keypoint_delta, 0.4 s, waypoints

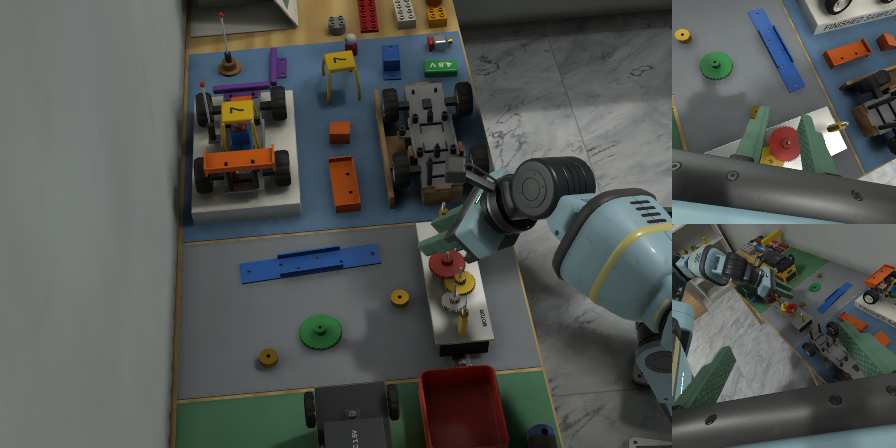R 239 730 1185, -34 48 -81, -90 10 43, 110. L 79 984 828, -59 74 31, 47 0 88, 31. Base. Camera 1887, -4 75 65, 100 5 0

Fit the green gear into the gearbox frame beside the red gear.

R499500500 L403527496473512435519512423 B500500500
